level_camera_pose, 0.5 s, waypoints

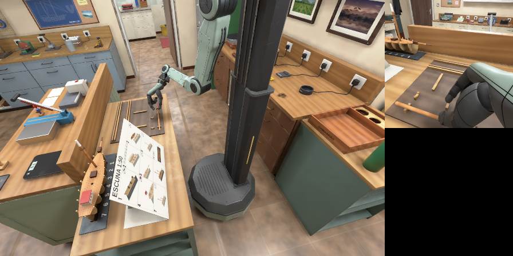R -299 701 981, 10 85 -52, -98 -1 -20, 10, tips 20 35 149, 21 77 150, 8 52 89, -13 48 80. Base. Camera 796, -5 68 73, 100 7 0
R425675495510585448402499480010t500500500i500500500m500500500r500500500 B500500500

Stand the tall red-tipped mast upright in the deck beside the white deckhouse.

R426691492511585448402500480010i500501500
